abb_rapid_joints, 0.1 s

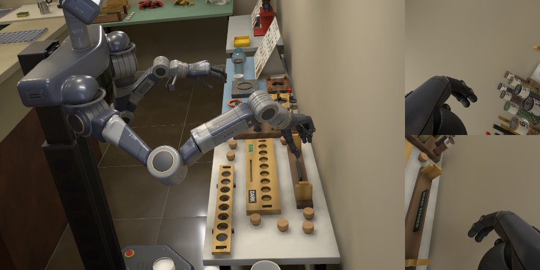R joints 29 74 -55 57 72 -65 -51, 702 -176 219, 35 -10 -93, 48 88 9, 60, tips 15 9 124, 24 84 125, 6 85 125, -10 40 66, -21 39 60. L joints -62 -27 83 141 22 -58 -15, 426 317 235, 58 35 -74, -81 26 -52, 60, tips 15 -9 124, 24 -84 125, 6 -84 125, -10 -40 66, -22 -39 59. Torso joints 592. Base. Camera 553 -1297 929, -11 86 -50, 99 7 -11
T_ROB_R: MoveAbsJ [28.9,74.3,-54.6,57.4,72.3,-65.2,-51.0], vmax, fine, tool0;
T_ROB_R: g_MoveTo 59.9;
T_ROB_R: Set_thumb [14.9,9.4,124.3];
T_ROB_R: Set_index [23.6,84.0,125.3];
T_ROB_R: Set_middle [6.3,84.5,125.4];
T_ROB_R: Set_ring [-10.0,40.1,66.4];
T_ROB_R: Set_little [-20.9,39.1,59.8];
T_ROB_L: MoveAbsJ [-62.1,-27.0,83.1,140.8,22.0,-58.2,-15.4], vmax, fine, tool0;
T_ROB_L: g_MoveTo 59.8;
T_ROB_L: Set_thumb [15.0,-9.4,124.4];
T_ROB_L: Set_index [23.8,-84.1,125.3];
T_ROB_L: Set_middle [6.1,-84.1,125.3];
T_ROB_L: Set_ring [-10.1,-40.1,65.8];
T_ROB_L: Set_little [-21.5,-38.9,59.4];
Set_torso [592.2];
Set_base [0.0,0.0,0.0];

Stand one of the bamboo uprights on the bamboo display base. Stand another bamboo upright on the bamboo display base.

T_ROB_R: MoveAbsJ [28.8,71.5,-54.2,54.3,76.0,-64.0,-65.4], vmax, fine, tool0;
T_ROB_R: g_MoveTo 60.2;
T_ROB_R: Set_thumb [15.1,9.6,124.3];
T_ROB_R: Set_index [23.6,83.5,125.3];
T_ROB_R: Set_middle [6.1,84.7,125.3];
T_ROB_R: Set_ring [-10.2,39.5,65.9];
T_ROB_R: Set_little [-21.1,38.9,59.6];
T_ROB_L: MoveAbsJ [-58.7,-26.2,78.9,140.2,20.9,-55.1,-16.9], vmax, fine, tool0;
T_ROB_L: g_MoveTo 60.0;
T_ROB_L: Set_thumb [15.1,-9.4,124.4];
T_ROB_L: Set_index [23.8,-84.3,125.3];
T_ROB_L: Set_middle [6.2,-83.5,125.3];
T_ROB_L: Set_ring [-10.3,-40.1,66.0];
T_ROB_L: Set_little [-21.3,-38.9,59.1];
